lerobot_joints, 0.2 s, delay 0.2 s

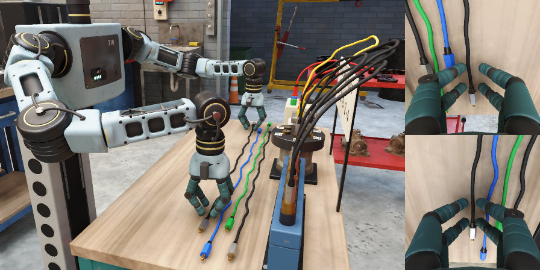R joints 56 43 -54 84 64 -98 29, 534 -270 23, 0 0 -100, 100 3 0, 11, tips 19 -14 131, 19 13 131, -19 13 131, -19 -13 131. L joints 53 50 -50 83 65 -96 21, 528 337 19, 0 1 -100, -100 4 0, 18, tips 18 17 131, 19 -17 131, -19 -17 131, -19 17 131. Torso joints 635. Base. Camera 705 -871 417, -28 90 -34, 95 30 0
{"right_j1.pos": 55.8, "right_j2.pos": 42.8, "right_j3.pos": -53.6, "right_j4.pos": 83.7, "right_j5.pos": 64.3, "right_j6.pos": -97.7, "right_j7.pos": 29.3, "right_grip.pos": 10, "right_thumb_x.pos": 18.6, "right_thumb_y.pos": -13.6, "right_thumb_z.pos": 130.8, "right_index_x.pos": 18.6, "right_index_y.pos": 13.3, "right_index_z.pos": 130.9, "right_middle_x.pos": -18.6, "right_middle_y.pos": 13.4, "right_middle_z.pos": 131.3, "right_ring_x.pos": -18.6, "right_ring_y.pos": -13.3, "right_ring_z.pos": 131.2, "left_j1.pos": 52.7, "left_j2.pos": 49.6, "left_j3.pos": -50.1, "left_j4.pos": 82.6, "left_j5.pos": 64.9, "left_j6.pos": -95.9, "left_j7.pos": 20.9, "left_grip.pos": 16, "left_thumb_x.pos": 18.3, "left_thumb_y.pos": 17.0, "left_thumb_z.pos": 131.1, "left_index_x.pos": 18.6, "left_index_y.pos": -17.1, "left_index_z.pos": 131.1, "left_middle_x.pos": -18.6, "left_middle_y.pos": -17.5, "left_middle_z.pos": 131.1, "left_ring_x.pos": -18.6, "left_ring_y.pos": 17.5, "left_ring_z.pos": 131.0, "t1.pos": 635.3, "forward.pos": 0.0, "left.pos": 0.0, "turn_left.pos": 0.0}

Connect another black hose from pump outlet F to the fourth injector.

{"right_j1.pos": 54.5, "right_j2.pos": 41.5, "right_j3.pos": -54.5, "right_j4.pos": 80.8, "right_j5.pos": 63.0, "right_j6.pos": -95.1, "right_j7.pos": 28.0, "right_grip.pos": 8, "right_thumb_x.pos": 18.6, "right_thumb_y.pos": -11.7, "right_thumb_z.pos": 130.8, "right_index_x.pos": 18.6, "right_index_y.pos": 11.4, "right_index_z.pos": 130.8, "right_middle_x.pos": -18.6, "right_middle_y.pos": 11.2, "right_middle_z.pos": 131.2, "right_ring_x.pos": -18.6, "right_ring_y.pos": -11.3, "right_ring_z.pos": 131.1, "left_j1.pos": 51.7, "left_j2.pos": 48.2, "left_j3.pos": -50.8, "left_j4.pos": 79.9, "left_j5.pos": 63.8, "left_j6.pos": -93.7, "left_j7.pos": 19.9, "left_grip.pos": 15, "left_thumb_x.pos": 18.3, "left_thumb_y.pos": 14.9, "left_thumb_z.pos": 130.9, "left_index_x.pos": 18.6, "left_index_y.pos": -15.0, "left_index_z.pos": 131.1, "left_middle_x.pos": -18.6, "left_middle_y.pos": -15.1, "left_middle_z.pos": 131.2, "left_ring_x.pos": -18.6, "left_ring_y.pos": 15.4, "left_ring_z.pos": 130.9, "t1.pos": 634.8, "forward.pos": 0.0, "left.pos": 0.1, "turn_left.pos": 0.0}
